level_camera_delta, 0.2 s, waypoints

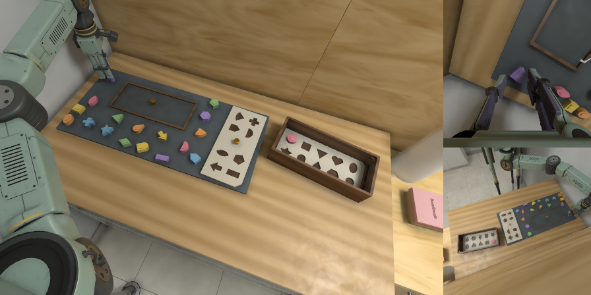R -390 602 658, 0 100 0, 15 0 -99, 41. Base. Camera 660, 5 87 49, 100 -5 0

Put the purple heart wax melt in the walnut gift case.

R500508500 B500500500
